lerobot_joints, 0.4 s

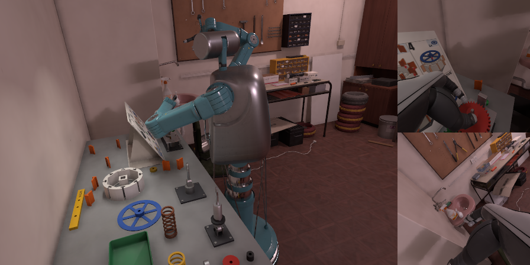R joints 47 132 14 127 -83 93 -13, 330 -433 565, 93 -9 -36, -24 -90 -38, 96, tips 15 -12 123, 21 106 124, 4 106 125. L joints 74 0 -83 90 29 -59 105, 476 -207 133, -7 -63 -77, -100 9 2, 17, tips 15 -24 125, 15 -67 125, 6 -45 63. Torso joints 298. Base. Camera -64 1157 624, 21 -90 -38, -98 -20 -7
{"right_j1.pos": 47.3, "right_j2.pos": 131.9, "right_j3.pos": 14.2, "right_j4.pos": 126.8, "right_j5.pos": -83.3, "right_j6.pos": 93.0, "right_j7.pos": -12.9, "right_grip.pos": 100, "right_thumb_x.pos": 15.0, "right_thumb_y.pos": -12.0, "right_thumb_z.pos": 123.1, "right_index_x.pos": 21.2, "right_index_y.pos": 105.6, "right_index_z.pos": 124.3, "right_middle_x.pos": 4.0, "right_middle_y.pos": 106.3, "right_middle_z.pos": 125.3, "left_j1.pos": 73.8, "left_j2.pos": 0.3, "left_j3.pos": -83.1, "left_j4.pos": 90.0, "left_j5.pos": 29.3, "left_j6.pos": -59.1, "left_j7.pos": 104.6, "left_grip.pos": 17, "left_thumb_x.pos": 15.2, "left_thumb_y.pos": -24.3, "left_thumb_z.pos": 124.7, "left_index_x.pos": 15.3, "left_index_y.pos": -66.9, "left_index_z.pos": 125.3, "left_middle_x.pos": 6.4, "left_middle_y.pos": -45.2, "left_middle_z.pos": 62.8, "t1.pos": 298.0, "forward.pos": 0.0, "left.pos": 0.0, "turn_left.pos": 0.0}

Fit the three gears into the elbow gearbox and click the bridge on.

{"right_j1.pos": 47.2, "right_j2.pos": 131.9, "right_j3.pos": 14.1, "right_j4.pos": 126.9, "right_j5.pos": -83.3, "right_j6.pos": 92.9, "right_j7.pos": -12.8, "right_grip.pos": 100, "right_thumb_x.pos": 15.0, "right_thumb_y.pos": -12.0, "right_thumb_z.pos": 123.1, "right_index_x.pos": 21.2, "right_index_y.pos": 105.6, "right_index_z.pos": 124.3, "right_middle_x.pos": 4.0, "right_middle_y.pos": 106.3, "right_middle_z.pos": 125.3, "left_j1.pos": 81.0, "left_j2.pos": 9.5, "left_j3.pos": -76.7, "left_j4.pos": 104.5, "left_j5.pos": 37.6, "left_j6.pos": -71.2, "left_j7.pos": 106.2, "left_grip.pos": 28, "left_thumb_x.pos": 15.3, "left_thumb_y.pos": -17.7, "left_thumb_z.pos": 124.7, "left_index_x.pos": 15.4, "left_index_y.pos": -74.5, "left_index_z.pos": 125.3, "left_middle_x.pos": 6.4, "left_middle_y.pos": -44.2, "left_middle_z.pos": 73.3, "t1.pos": 298.8, "forward.pos": 0.0, "left.pos": 0.0, "turn_left.pos": 0.0}
